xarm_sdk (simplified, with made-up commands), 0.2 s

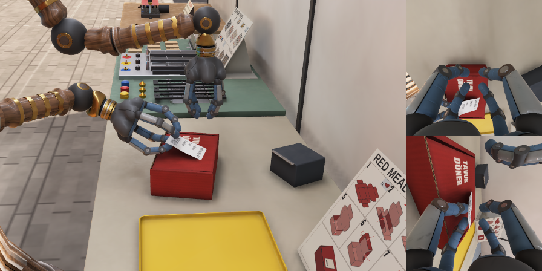R 594 -27 132, 90 -21 -37, 9 -75 65, 40, tips 0 -29 176, 30 0 178, 0 30 178, -25 -6 175. L 708 118 153, 0 0 -100, 85 52 0, 38, tips 0 29 179, 28 0 179, 0 -29 179, -28 0 179. Base. Camera 486 -1291 705, 14 90 -41, 99 -14 3
right.set_servo_cartesian([594.4, -26.7, 131.6, 119.8, -41.3, 56.1])
right.set_gripper_position(172)
right.move_thumb(0.0, -29.2, 175.8)
right.move_index(29.6, 0.3, 177.9)
right.move_middle(0.1, 30.0, 178.0)
right.move_ring(-25.2, -5.6, 174.6)
left.set_servo_cartesian([708.2, 117.7, 152.7, 179.8, 0.0, 121.6])
left.set_gripper_position(166)
left.move_thumb(0.0, 29.1, 179.0)
left.move_index(28.3, 0.0, 178.7)
left.move_middle(0.0, -28.7, 178.5)
left.move_ring(-28.4, 0.1, 178.6)
base.move(0.0, 0.0, 0.0)

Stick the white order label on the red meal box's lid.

right.set_servo_cartesian([594.9, -27.6, 133.2, 119.8, -41.3, 56.1])
right.set_gripper_position(298)
right.move_thumb(0.0, -49.2, 178.8)
right.move_index(40.9, 0.3, 178.1)
right.move_middle(0.1, 40.5, 178.3)
right.move_ring(-39.3, -0.6, 178.6)
left.set_servo_cartesian([708.0, 117.6, 152.7, 179.8, 0.0, 121.6])
left.set_gripper_position(168)
left.move_thumb(0.0, 29.2, 179.0)
left.move_index(28.7, 0.0, 178.8)
left.move_middle(0.0, -29.1, 178.7)
left.move_ring(-28.7, 0.1, 178.7)
base.move(0.1, 0.1, 0.0)
